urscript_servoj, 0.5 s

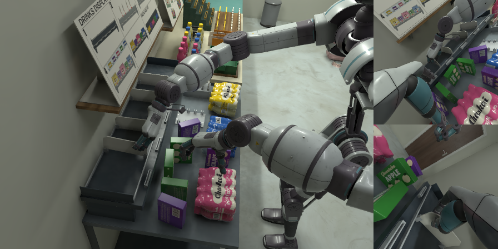R joints 85 6 -85 62 80 -31 -48, 835 274 200, 48 15 -86, -4 99 15, 0, tips 21 48 153, 29 66 154, 5 67 154. L joints 59 87 -53 123 70 -49 20, 562 407 308, 0 2 -100, -94 35 0, 119, tips 21 14 152, 30 -130 154, 6 -130 154. Torso joints 535. Base. Camera 562 1095 1089, 8 -74 -67, -99 -15 5
servoj([1.4768, 0.0961, -1.4881, 1.0874, 1.4020, -0.5340, -0.8454]) # right
rq_move(255) # right
set_thumb([0.021, 0.048, 0.153]) # right
set_index([0.029, 0.066, 0.154]) # right
set_middle([0.005, 0.067, 0.154]) # right
servoj([1.0220, 1.5251, -0.9301, 2.1475, 1.2289, -0.8468, 0.3568]) # left
rq_move(0) # left
set_thumb([0.021, 0.014, 0.152]) # left
set_index([0.030, -0.130, 0.154]) # left
set_middle([0.006, -0.130, 0.154]) # left
set_torso([0.535])
set_base([0.000, 0.000, 0.0000])

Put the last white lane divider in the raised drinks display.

servoj([1.4650, 0.0823, -1.4664, 1.0502, 1.4633, -0.5644, -0.8958]) # right
set_thumb([0.023, 0.082, 0.137]) # right
set_index([0.029, 0.044, 0.144]) # right
set_middle([0.006, 0.057, 0.149]) # right
servoj([1.0217, 1.5260, -0.9302, 2.1484, 1.2290, -0.8459, 0.3571]) # left
set_base([0.000, 0.000, 0.0003])
